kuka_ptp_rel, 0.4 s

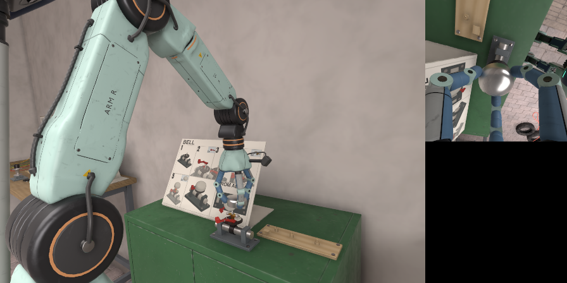R joints -1 10 113 -1 49 -165, 415 4 126, 1 -1 -100, -97 25 -1, 52, tips 0 -33 146, 29 17 146, -30 18 146. Torso joints 281. Base. Camera -138 -377 387, 76 63 -13, 63 -77 -7

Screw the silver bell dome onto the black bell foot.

PTP_REL {A1 -1.43, A2 0.39, A3 1.51, A4 -0.05, A5 -1.73, A6 -1.77}
GRIP(37.5)
